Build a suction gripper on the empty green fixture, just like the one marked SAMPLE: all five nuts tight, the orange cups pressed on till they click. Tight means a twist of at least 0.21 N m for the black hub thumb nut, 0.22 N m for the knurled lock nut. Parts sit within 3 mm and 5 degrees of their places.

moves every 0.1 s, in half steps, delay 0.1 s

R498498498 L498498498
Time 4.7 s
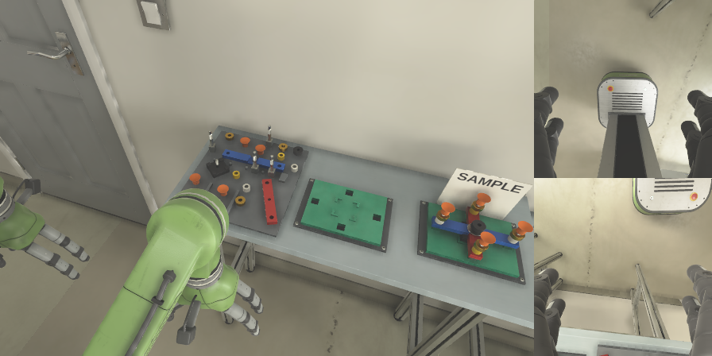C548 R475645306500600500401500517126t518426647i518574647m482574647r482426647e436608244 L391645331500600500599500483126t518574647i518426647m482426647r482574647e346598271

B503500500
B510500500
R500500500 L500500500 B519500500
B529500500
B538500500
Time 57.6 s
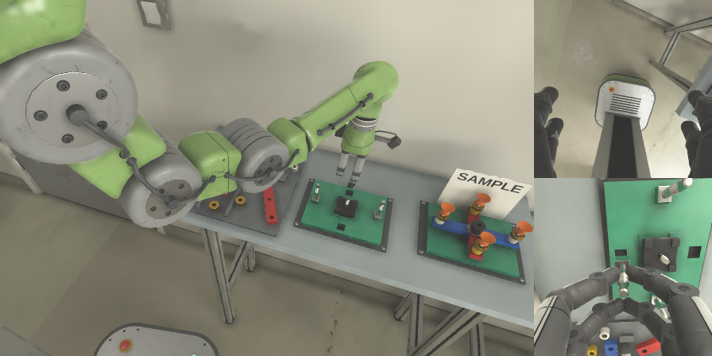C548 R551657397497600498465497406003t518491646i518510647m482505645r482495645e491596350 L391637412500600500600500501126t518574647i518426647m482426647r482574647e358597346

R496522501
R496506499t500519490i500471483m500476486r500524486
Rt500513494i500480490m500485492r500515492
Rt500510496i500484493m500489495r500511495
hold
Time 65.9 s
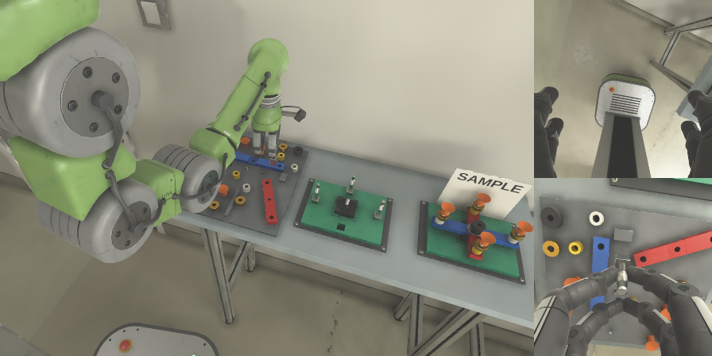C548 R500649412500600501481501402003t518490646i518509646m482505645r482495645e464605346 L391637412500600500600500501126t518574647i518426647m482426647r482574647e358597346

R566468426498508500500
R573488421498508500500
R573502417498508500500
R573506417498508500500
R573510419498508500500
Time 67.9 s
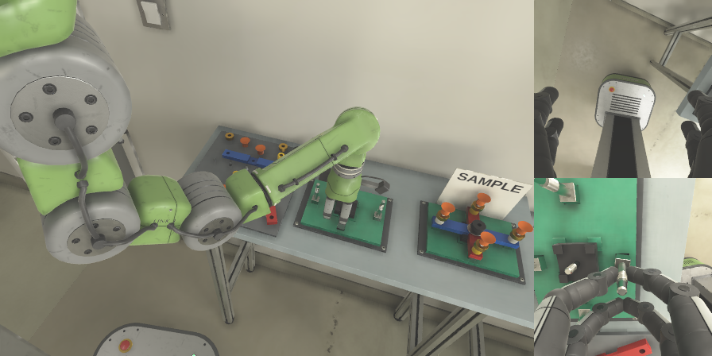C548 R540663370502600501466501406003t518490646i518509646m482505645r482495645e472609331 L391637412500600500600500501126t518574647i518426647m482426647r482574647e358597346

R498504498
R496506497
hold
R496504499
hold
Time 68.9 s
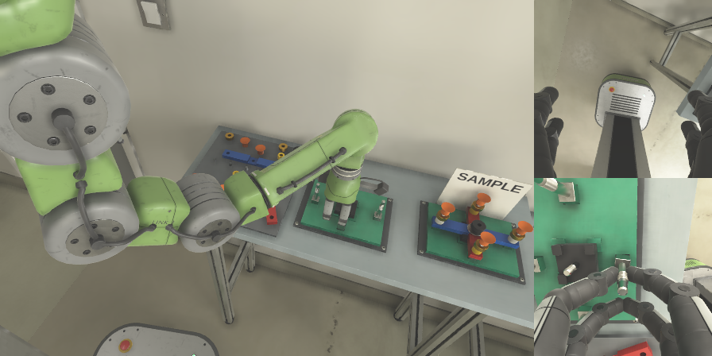C548 R540663370502600501466501406003t518490646i518510646m482505645r482495645e472609331 L391637412500600500600500501126t518574647i518426647m482426647r482574647e358597346

R497504495500498502500
R498504498500506502500
R500502500500510500500
R500502502500510500500
R498504502500504502500
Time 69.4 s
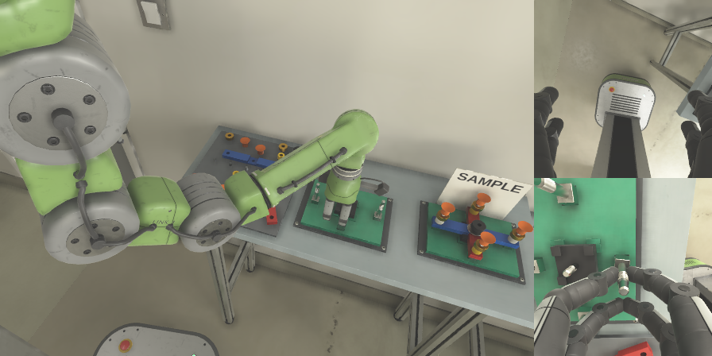C548 R540663370502600501464501407003t518490646i518510646m482505645r482495645e472609331 L391637412500600500600500501126t518574647i518426647m482426647r482574647e358597346

R496504499500494502500
R494502497500490500500
R494502497500490500500
R496504497500496502500
R496504497500504502500
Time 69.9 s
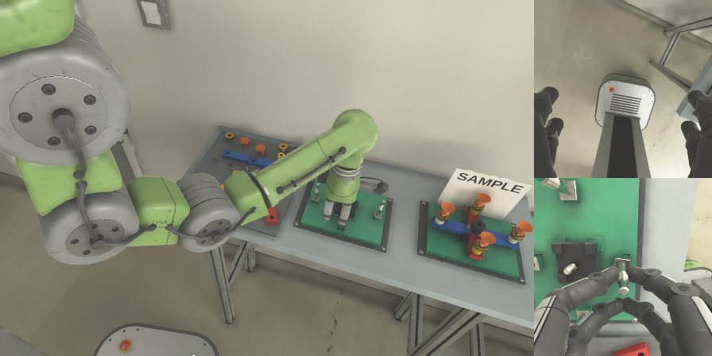C548 R540663370502600500469501405003t519490646i518510646m482505645r482495645e472609331 L391637412500600500600500501126t518574647i518426647m482426647r482574647e358597346

R496504497
hold
hold
R496504497498502502500
R494502499497502504500
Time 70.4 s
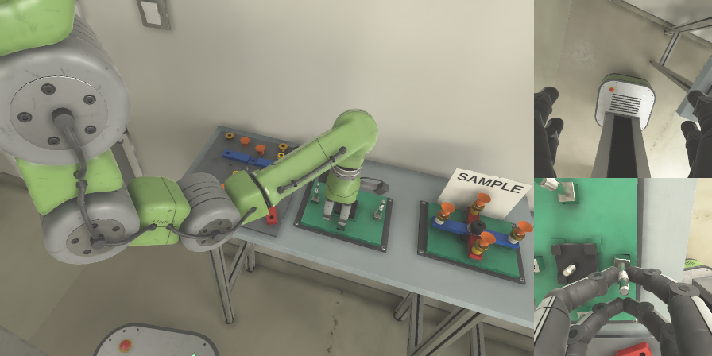C548 R540663370502600500466501406003t519490646i518510646m482505645r482495645e472609331 L391637412500600500600500501126t518574647i518426647m482426647r482574647e358597346

R494502497497496504500
R497502495497490504500
R501504496500496502500
R502502500500508502500
R500502502500518500500
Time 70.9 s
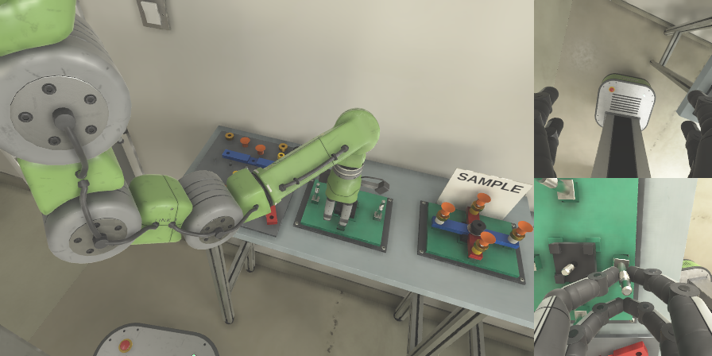C548 R540663370501600498467499406003t518491645i518510647m482505645r482495645e473608332 L391637412500600500600500501126t518574647i518426647m482426647r482574647e358597346

R499502504500518500500
R495502503500504500500
R494502499500490502500
R493504495500482502500
R493504493500484502500
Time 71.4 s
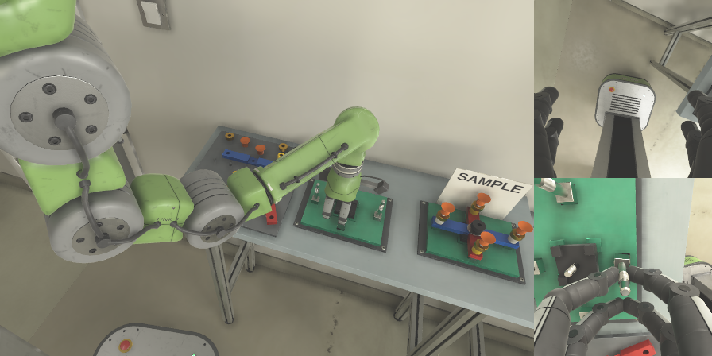C548 R540663370501600498465498406003t518491645i518510647m482505645r482495645e474608332 L391637412500600500600500501126t518574647i518426647m482426647r482574647e358597346

R495504495500496500500
R498504498500508500500
R500504498500510502500
R498506498
Rt500520490i500468481
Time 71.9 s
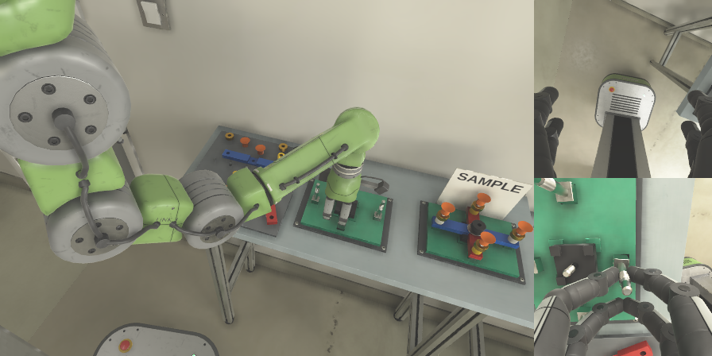C548 R540663370501600498465498406003t518491645i518510647m482505645r482495645e473608332 L391637412500600500600500501126t518574647i518426647m482426647r482574647e358597346

hold
hold
R496500497
R496496499
R496492497
R496490497
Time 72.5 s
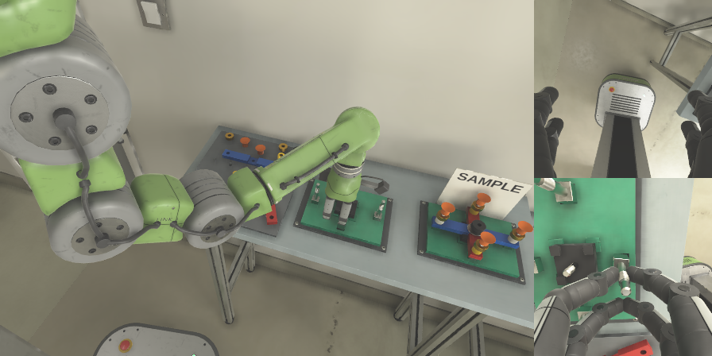C548 R540663370500600498465498406003t518490646i518510647m482505645r482495645e474608332 L391637412500600500600500501126t518574647i518426647m482426647r482574647e358597346

hold
hold
hold
hold
R500500500500498498500
R500504500498496498500
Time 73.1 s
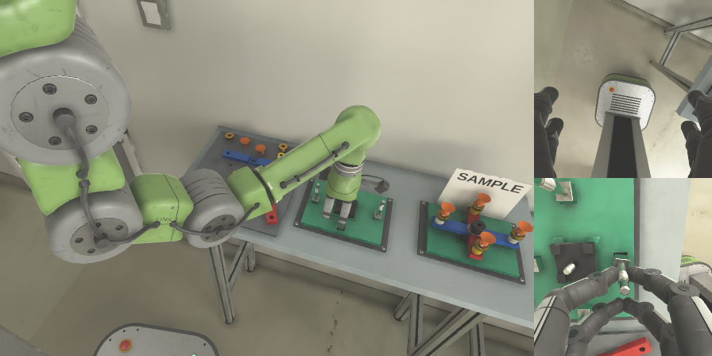C548 R540662370500600498465498406003t519490646i518510647m482505645r482495645e474608332 L391637412500600500600500501126t518574647i518426647m482426647r482574647e358597346

R498504500
R498504500
R498504498
R496506497
R496506497
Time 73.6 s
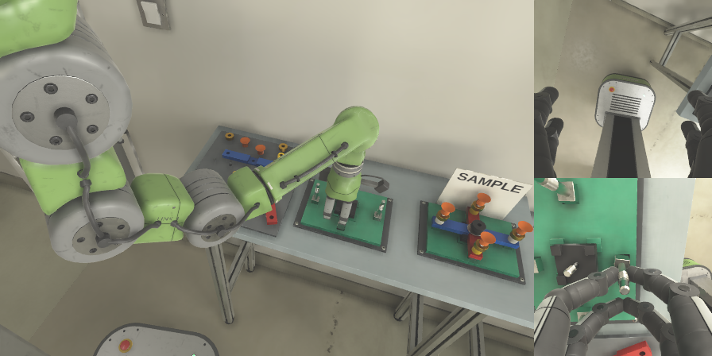C548 R540663370501600497467498406003t518490646i518510647m482505645r482495645e474608332 L391637412500600500600500501126t518574647i518426647m482426647r482574647e358597346

hold
hold
R496504499498500502500
R494504499
R494504497498494502500
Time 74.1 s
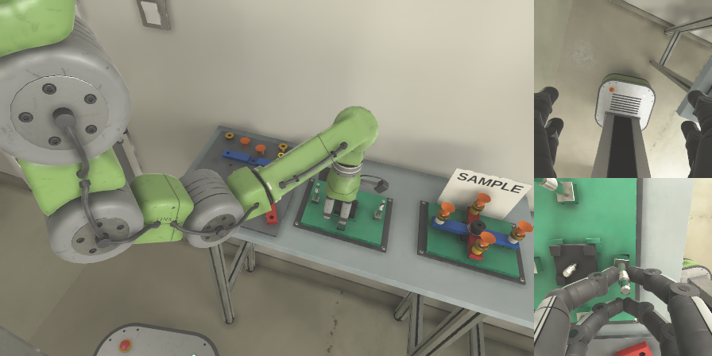C548 R540663370501600496466497406003t519491646i518510647m482505645r482495645e474608332 L391637412500600500600500501126t518574647i518426647m482426647r482574647e358597346

R497504495500492502500
R499504496500498502500i501467480
R500504498500508502500
R500504502500512502500
R499502504500512502500i501468481
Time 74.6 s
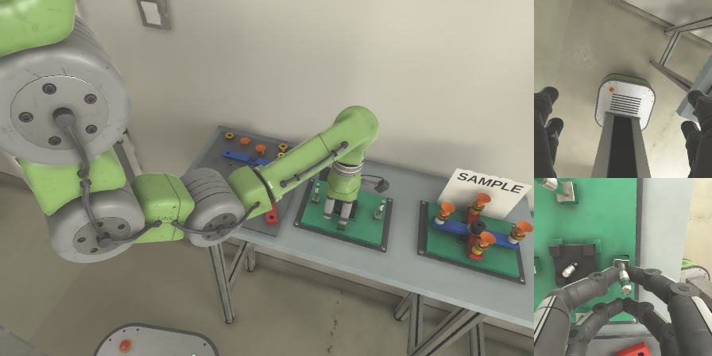C548 R540663370501600496466496406003t518491646i518510647m482505645r482495645e474608333 L391637412500600500600500501126t518574647i518426647m482426647r482574647e358597346

R498504502500504500500
R494504499500494500500
R493504495500486500500
R493504495500486502500
R497504495500496502500
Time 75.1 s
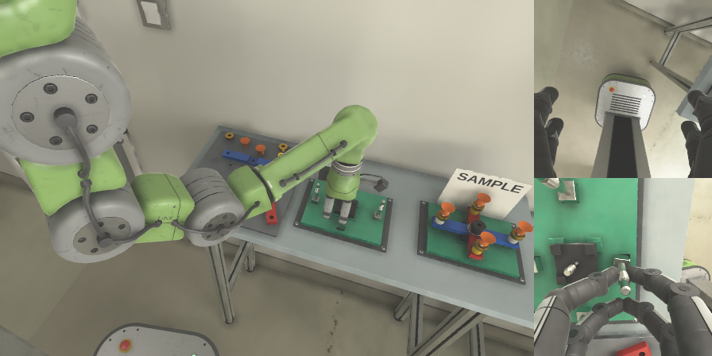C548 R540663370501600496469496405003t519491646i518510647m482505645r482495645e474608333 L391637412500600500600500501126t518574647i518426647m482426647r482574647e358597346

R498504498500506502500i501467480
R498506498500508502500
hold
R496506497
hold
hold
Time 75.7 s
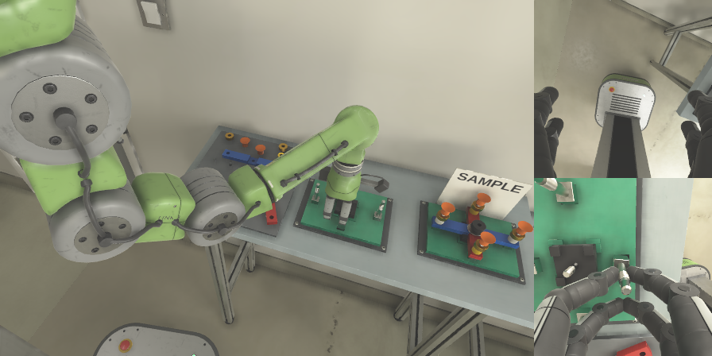C548 R540663370501600495466496406003t519491646i518510647m482505645r482495645e474608333 L391637412500600500600500501126t518574647i518426647m482426647r482574647e358597346

R495504495496500501500
R495504493494498501500
R497504493494488501500
R499502494498482502500i501468480
R502502498500496500500
R501504504500514500500
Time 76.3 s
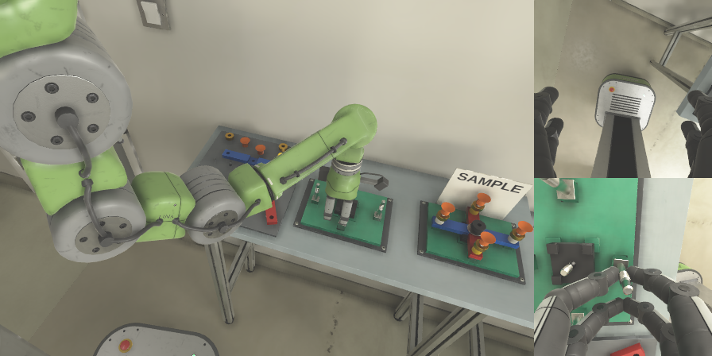C548 R540663369501600492473493404003t519491646i518510647m482505645r482495645e474607333 L391637412500600500600500501126t518574647i518426647m482426647r482574647e358597346

R499504508500524500500
R495504505500524502500
R494504501500506502500
R491504494500486502500
R492504488500476500500
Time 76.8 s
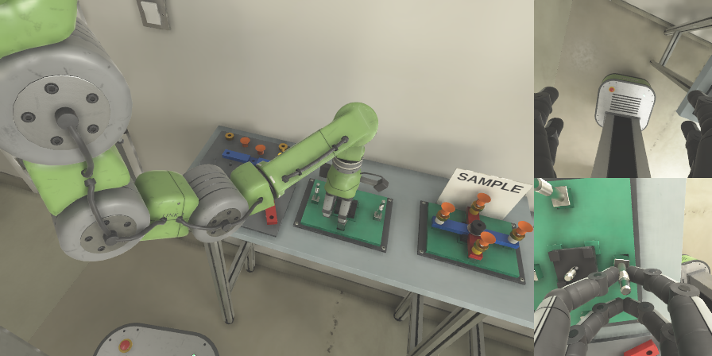C548 R540663371500600492460493408003t519491646i518510646m482505645r482495645e475607334 L391637412500600500600500501126t518574647i518426647m482426647r482574647e358597346

R494504487500478500500
R499504494500494502500
R502504500500512502500
R502504502500514502500
R498506500
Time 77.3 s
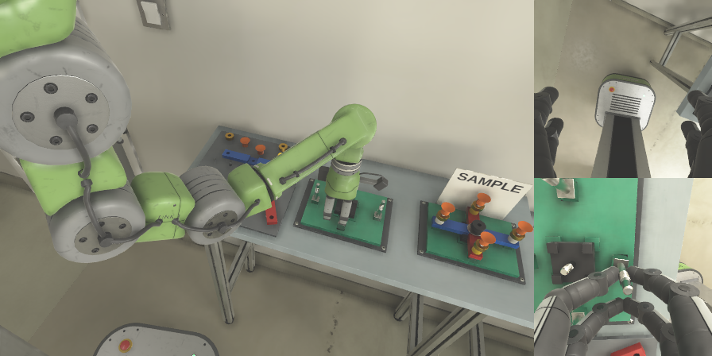C548 R540663370501600492469493405003t519491646i518510647m482505645r482495645e474607333 L391637412500600500600500501126t518574647i518426647m482426647r482574647e358597346

hold
hold
R496502497
R496498497500498500500
R497496495500484500500
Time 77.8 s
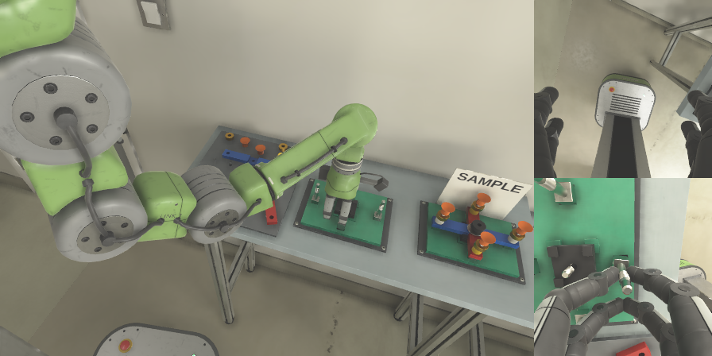C548 R540663370501600492466493406003t519491646i518510647m482505645r482495645e475607334 L391637412500600500600500501126t518574647i518426647m482426647r482574647e358597346

R497496493500472500500i501467480
R497496495500478500500
hold
hold
hold
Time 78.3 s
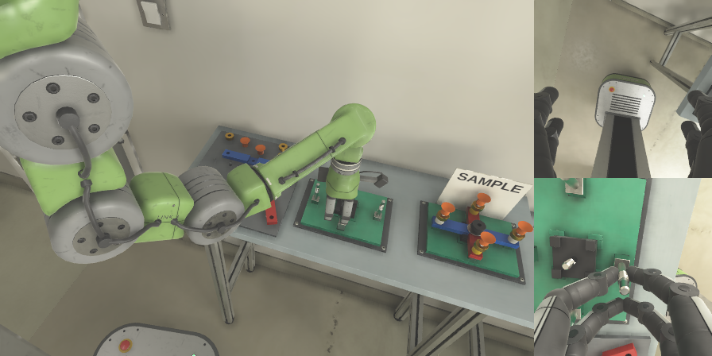C548 R540663369502600492479493402003t519490646i518510647m482505645r482495645e473607333 L391637412500600500600500501126t518574647i518426647m482426647r482574647e358597346

R498500498500496500500
R496500497500494500500
R496500497i501467480
R498500500i501467480
R498504500i501467480
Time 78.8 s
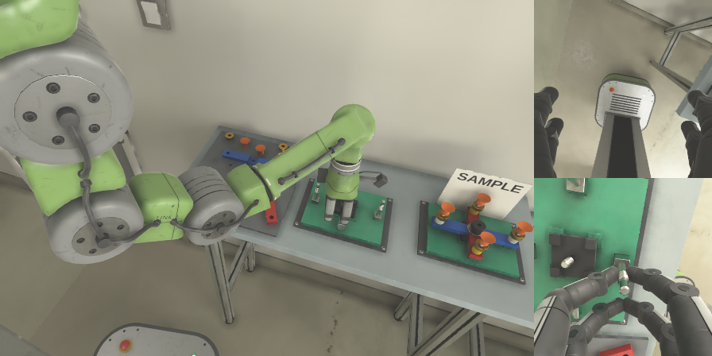C548 R540663369502600492482493402003t519490646i518510647m482505645r482495645e473607333 L391637412500600500600500501126t518574647i518426647m482426647r482574647e358597346

R498506498i501467480
R498504498i501467480
Ri501467480
Ri501467480
Ri501467480
R496500499i501467480
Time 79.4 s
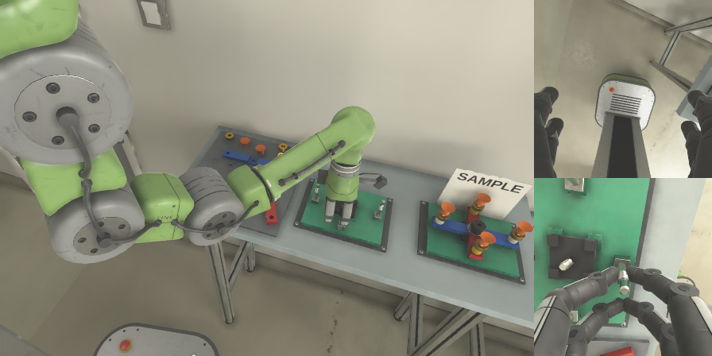C548 R540665369502600492482493402003t519490646i518510647m482505645r482495645e473608333 L391637412500600500600500501126t518574647i518426647m482426647r482574647e358597346

R496506499i501467480
R498510498t500516492i501474486m500479488r500521488
R498508498t500506498i500491497m500492497r500508497
Rt500499500i500501500m500501500r500499500
Rt500498500i500501500r500499500
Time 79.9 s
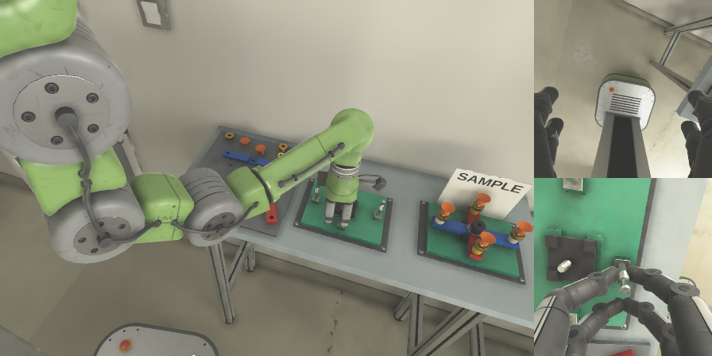C548 R540666369502600493482493402005t519490646i518511647m482506646r482494646e473608333 L391637412500600500600500501126t518574647i518426647m482426647r482574647e358597346

Rt500498500i500501500m500501500r500499500
Rt500498499i500501499m500502499r500498499
Rt500494500i500505499m500507500r500493500
Rt500492500i500507499m500510500r500490500
Rt500495501i500506500m500509501r500491501
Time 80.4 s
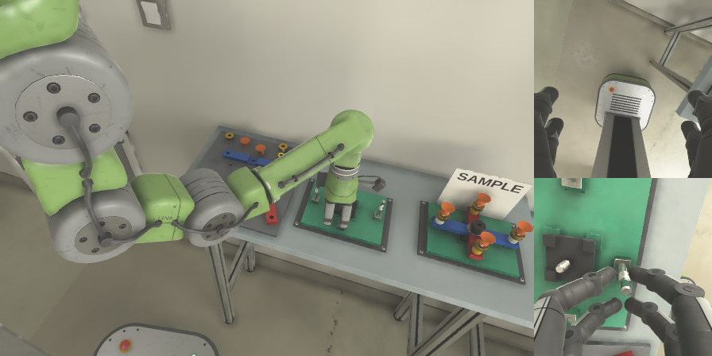C548 R540667369502600492482493402017t519483646i518516646m482512646r482487646e473608333 L391637412500600500600500501126t518574647i518426647m482426647r482574647e358597346

Rm500506501r500494501
R498494500t500498501i500503501m500506501r500495501
R498480500t500494500i500507500m500508500r500492500
R498462498m500507500r500493500
R498438498m500505500
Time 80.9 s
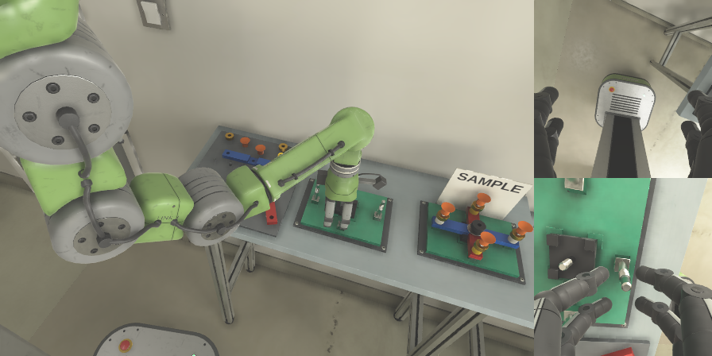C548 R540663369502600492482493402031t519476647i518523646m482523646r482477646e473607333 L391637412500600500600500501126t518574647i518426647m482426647r482574647e358597346

R494420501i500502500
R476424520500502500500
R452444542502504500500
R434476562504504501500
R424502572504504501500
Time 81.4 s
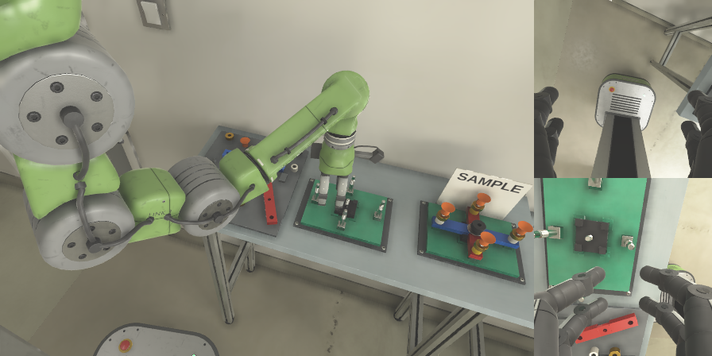C548 R534648375503600494480494402034t519475647i518525646m482525647r482475646e472602334 L391637412500600500600500501126t518574647i518426647m482426647r482574647e358597346

R420516575504506503500
R420518575506506503500
R420518573508506501500
R420518571508506501500
R420518571506506501500
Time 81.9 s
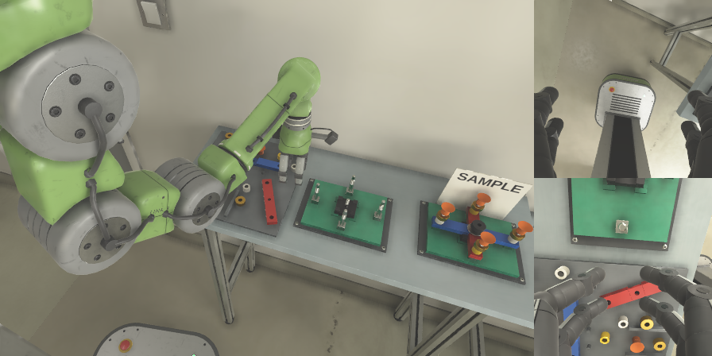C548 R513652395502600498475498403034t519475647i518525646m482525647r482475646e466606337 L391637412500600500600500501126t518574647i518426647m482426647r482574647e358597346

R420518573506506501500
R420518575508506501500
R422516576508506499500
R420516573506506499500
R420518571506506501500
